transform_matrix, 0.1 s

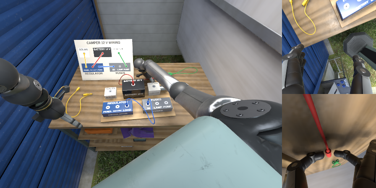R 650 -480 7, -3 -57 -82, 91 -36 22, 22, tips 0 -20 128, 23 103 129, 0 20 131, -23 103 129. L 480 131 220, 17 0 -99, -83 -54 -15, 126, tips 0 76 145, 23 -74 147, 0 -74 147, -23 -74 147. Base. Head -31 52. Camera 118 -38 682, 52 -31 -79, -51 -86 0
right matrix: 0.416 0.909 -0.029 0.650 0.741 -0.357 -0.569 -0.480 -0.527 0.215 -0.822 0.007; gripper: 0.022; thumb: 0.000 -0.020 0.128; index: 0.023 0.103 0.129; middle: 0.000 0.020 0.131; ring: -0.023 0.103 0.129
left matrix: 0.530 -0.831 0.171 0.480 -0.843 -0.537 0.004 0.131 0.088 -0.146 -0.985 0.220; gripper: 0.126; thumb: 0.000 0.076 0.145; index: 0.023 -0.074 0.147; middle: 0.000 -0.074 0.147; ring: -0.023 -0.074 0.147
base: 0.000 0.000 0.000
head: -0.538 0.914

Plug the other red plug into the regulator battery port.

right matrix: 0.419 0.908 -0.024 0.650 0.740 -0.356 -0.571 -0.479 -0.526 0.221 -0.821 0.002; gripper: 0.021; thumb: 0.000 -0.019 0.129; middle: 0.000 0.018 0.130
left matrix: 0.530 -0.831 0.170 0.481 -0.844 -0.537 0.005 0.131 0.087 -0.146 -0.985 0.220
head: -0.541 0.914
